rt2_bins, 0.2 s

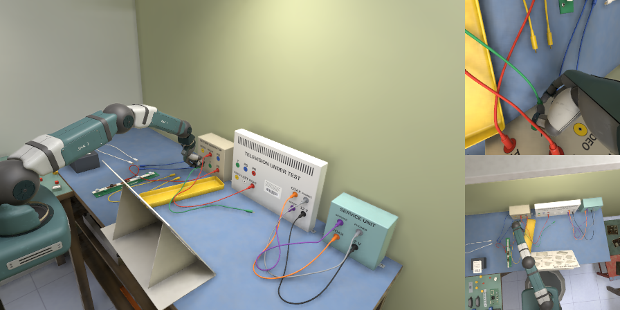R 791 201 48, 58 -44 -68, -8 81 -58, 1, tips 18 35 107, 19 56 108, 6 45 62. Base. Camera 13 -795 720, 63 64 -43, 73 -68 5

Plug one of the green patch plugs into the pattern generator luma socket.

0 130 119 128 128 128 125 254 128 128 128 128 128 128 128 128 128 128 128 128
